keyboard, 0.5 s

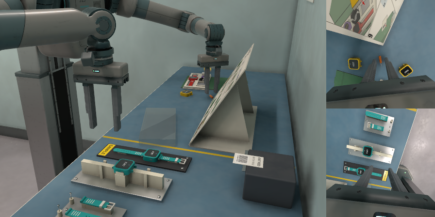R -155 336 719, 0 100 0, -97 -1 24, 57. L 217 438 1296, 0 100 1, -97 0 -24, 31. Base. Camera 472, 0 38 93, 100 1 0

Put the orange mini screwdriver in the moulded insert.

L> d2 f19 w1
